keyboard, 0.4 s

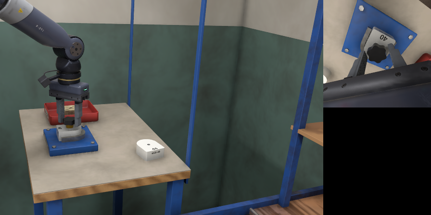R -252 420 1044, 0 100 -1, -93 0 38, 49. Camera 1296, 2 33 94, 100 -7 0

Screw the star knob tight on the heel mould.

> q48
